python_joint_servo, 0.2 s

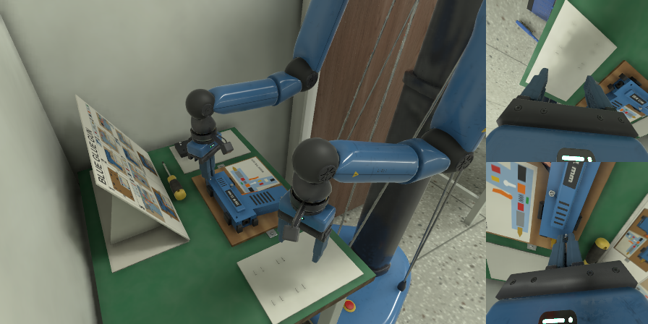R joints -10 12 84 0 -96 64, 506 -140 844, 0 0 -100, 81 58 0, 8. L joints -1 -4 112 0 -108 -149, 405 210 892, 0 0 -100, 50 -87 0, 70. Torso joints 753. Base. Camera 660 542 1432, -28 -73 -62, -93 37 -1
right.servo_j([-0.175, 0.214, 1.461, 0.000, -1.675, 1.122])
right.gripper.move(0.008)
left.servo_j([-0.014, -0.070, 1.954, 0.004, -1.883, -2.605])
left.gripper.move(0.070)
torso.move(0.753)
base.move(0.000, 0.000, 0.000)

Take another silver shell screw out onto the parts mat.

right.servo_j([-0.176, 0.210, 1.469, 0.000, -1.678, 1.124])
right.gripper.move(0.000)
